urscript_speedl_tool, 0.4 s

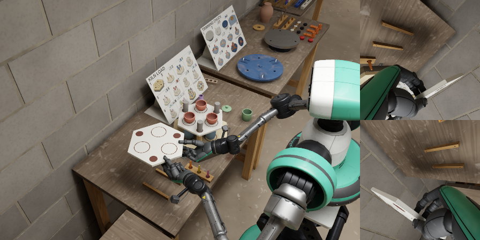R -8 1037 957, -93 -36 8, -36 93 4, 6, tips 15 39 124, 23 60 124, -1 60 125, -10 43 56, -22 42 51. L -68 1031 866, -54 -35 76, 21 -94 -28, 6, tips 16 -41 124, 23 -62 124, 6 -63 124, -10 -43 56, -22 -42 51. Base. Camera 1322, -1 68 73, 100 1 0

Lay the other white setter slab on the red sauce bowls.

speedl(in_tool([0.081, -0.021, -0.042, 0.00, 0.00, 0.00]), a=5) # right
rq_move(255) # right
set_thumb([-0.005, -0.002, 0.002]) # right
set_index([0.000, 0.000, 0.000]) # right
set_middle([0.001, 0.004, 0.003]) # right
set_ring([0.000, 0.000, 0.000]) # right
set_little([0.000, 0.000, 0.000]) # right
speedl(in_tool([-0.086, -0.007, 0.030, -0.01, 0.01, -0.01]), a=5) # left
rq_move(255) # left
set_thumb([0.000, 0.000, 0.000]) # left
set_index([0.000, 0.000, 0.000]) # left
set_middle([0.000, 0.000, 0.000]) # left
set_ring([0.000, 0.000, 0.000]) # left
set_little([0.000, 0.000, 0.000]) # left
set_base([0.000, 0.000, 0.000])
